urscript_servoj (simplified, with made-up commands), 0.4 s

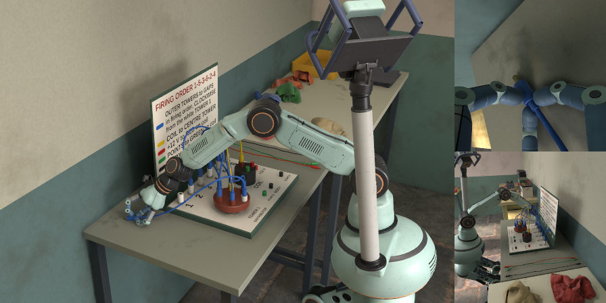R joints -18 48 75 51 12 119, 683 286 10, 54 38 -75, -66 -37 -66, 14, tips 0 -18 133, 13 5 132, -12 6 132. Torso joints 193. Base. Camera -289 1432 1048, 41 -78 -47, -88 -47 0
servoj([-0.3158, 0.8340, 1.3100, 0.8838, 0.2021, 2.0772])
rq_move(229)
set_thumb([0.000, -0.018, 0.133])
set_index([0.013, 0.005, 0.132])
set_middle([-0.012, 0.006, 0.132])
set_torso([0.193])
set_base([0.000, 0.000, 0.0000])

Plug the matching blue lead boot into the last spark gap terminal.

servoj([-0.3158, 0.8400, 1.3042, 0.8956, 0.2066, 2.0681])
rq_move(255)
set_thumb([0.000, -0.005, 0.126])
set_index([-0.005, -0.003, 0.119])
set_middle([0.004, -0.003, 0.119])
set_base([0.000, 0.000, 0.0002])
